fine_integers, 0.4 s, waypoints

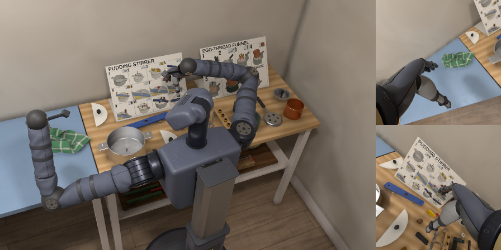R 500 -121 304, 0 0 -100, 100 0 0, 96, tips 15 -11 123, 24 103 125, 6 105 125, -10 40 68, -22 38 62. L 400 494 332, 0 0 -100, -100 0 0, 96, tips 15 12 123, 21 -106 124, 4 -106 125, -13 -107 122, -28 -104 102. Base. Camera -761 517 1520, 60 -35 -72, -45 -89 6
49982,-12071,30353,22258,22156,19,9600,1517,-1126,12331,2387,10314,12491,590,10519,12531,-979,3967,6836,-2158,3821,6165,39966,49353,33204,22193,-22231,6,9600,1500,1197,12309,2111,-10564,12424,399,-10618,12530,-1256,-10691,12154,-2816,-10436,10223,0,0,0

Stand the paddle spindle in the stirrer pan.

49089,-17411,27540,22258,22162,20,6016,1529,1093,12429,2381,7932,12540,586,8393,12530,-973,4032,6565,-2149,3923,5927,39960,49336,33215,22196,-22232,2,9600,1501,1196,12309,2111,-10564,12424,399,-10618,12530,-1256,-10691,12154,-2816,-10436,10223,2,0,-5
